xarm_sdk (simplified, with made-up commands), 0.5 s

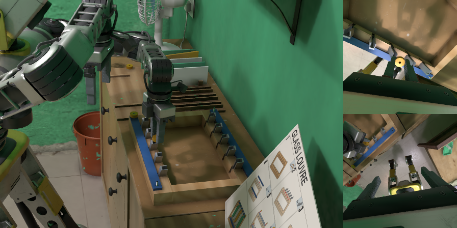R 278 -24 326, 0 0 -100, 0 -100 0, 110. L 398 135 109, -1 1 -100, 62 -78 -1, 24. Base. Camera 638 -1161 941, -13 86 -50, 98 18 5
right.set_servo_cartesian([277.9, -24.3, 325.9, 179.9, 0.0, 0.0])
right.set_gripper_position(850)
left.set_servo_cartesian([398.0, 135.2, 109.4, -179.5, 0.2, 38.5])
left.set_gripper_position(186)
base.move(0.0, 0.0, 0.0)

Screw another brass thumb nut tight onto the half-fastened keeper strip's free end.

right.set_servo_cartesian([277.9, -24.3, 326.0, 180.0, 0.0, 0.0])
left.set_servo_cartesian([429.5, 14.4, 111.8, -179.9, 0.1, 79.4])
left.set_gripper_position(0)
base.move(-0.2, 0.0, 0.0)
